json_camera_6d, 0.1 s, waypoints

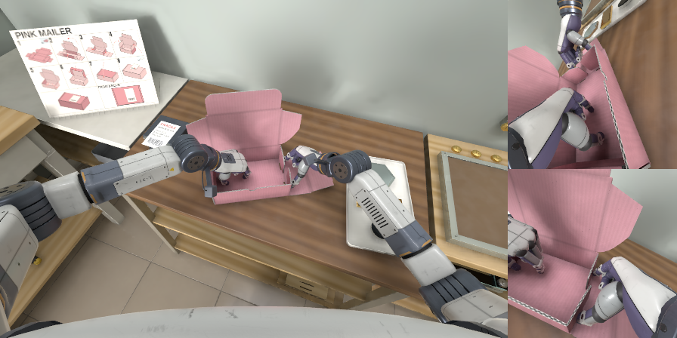R 109 5 762, -48 52 71, -16 -84 52, 56, tips 14 -2 124, 15 93 127, 6 44 74, -10 40 66, -21 39 60. L -57 32 762, -3 46 89, -93 31 -19, 28, tips 15 -17 125, 15 -76 126, 6 -44 75, -10 -41 65, -22 -39 60. Base. Head 0 55. Camera 657, 0 -58 -81
{"right": {"position": [0.109, 0.005, 0.762], "rotation": [-0.863, -0.137, -0.487, -0.157, -0.842, 0.516], "gripper": 0.056, "thumb": [0.014, -0.002, 0.124], "index": [0.015, 0.093, 0.127], "middle": [0.006, 0.044, 0.074], "ring": [-0.010, 0.040, 0.066], "little": [-0.021, 0.039, 0.060]}, "left": {"position": [-0.057, 0.032, 0.762], "rotation": [0.367, 0.830, -0.419, -0.930, 0.313, -0.194], "gripper": 0.028, "thumb": [0.015, -0.017, 0.125], "index": [0.015, -0.076, 0.126], "middle": [0.006, -0.044, 0.075], "ring": [-0.010, -0.041, 0.065], "little": [-0.022, -0.039, 0.060]}, "base": [0.000, 0.000, 0.000], "head": [-0.001, 0.951]}

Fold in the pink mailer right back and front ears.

{"right": {"position": [0.081, 0.009, 0.762], "rotation": [-0.867, -0.133, -0.480, -0.158, -0.840, 0.519], "gripper": 0.057, "thumb": [0.015, 0.000, 0.125], "index": [0.015, 0.097, 0.126], "middle": [0.006, 0.044, 0.074], "ring": [-0.010, 0.040, 0.066], "little": [-0.021, 0.039, 0.060]}, "left": {"position": [-0.058, 0.039, 0.769], "rotation": [0.368, 0.827, -0.425, -0.930, 0.318, -0.186], "gripper": 0.025, "thumb": [0.018, -0.020, 0.125], "index": [0.015, -0.075, 0.125], "middle": [0.006, -0.044, 0.075], "ring": [-0.010, -0.041, 0.066], "little": [-0.021, -0.039, 0.060]}, "base": [0.000, 0.000, -0.001], "head": [-0.007, 0.950]}
